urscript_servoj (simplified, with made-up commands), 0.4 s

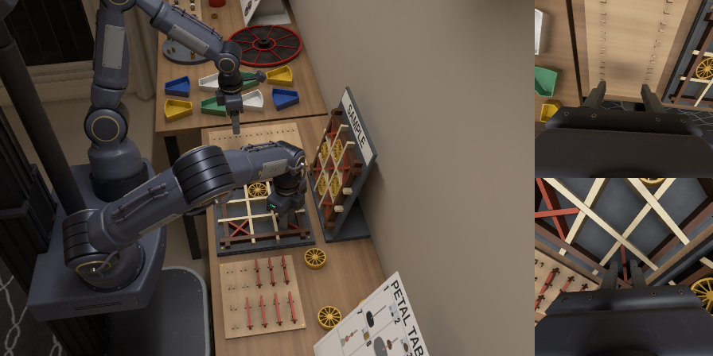R joints -5 51 20 88 -42 58 -88, 505 -58 37, 0 0 -100, 71 71 0, 22. L joints 4 16 0 112 -25 53 13, 402 274 112, 0 0 -100, 4 -100 0, 64. Torso joints 433. Base. Camera 372 -904 1073, 7 69 -72, 99 -13 -3
right: servoj([-0.0881, 0.8939, 0.3549, 1.5419, -0.7404, 1.0053, -1.5316])
right: rq_move(203)
left: servoj([0.0761, 0.2820, -0.0060, 1.9494, -0.4424, 0.9283, 0.2340])
left: rq_move(107)
set_torso([0.433])
set_base([0.000, 0.000, 0.0000])

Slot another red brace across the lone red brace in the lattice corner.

right: servoj([-0.0058, 0.7039, 0.3362, 1.7102, -0.6846, 0.9771, -1.4370])
set_base([0.000, 0.000, -0.0002])
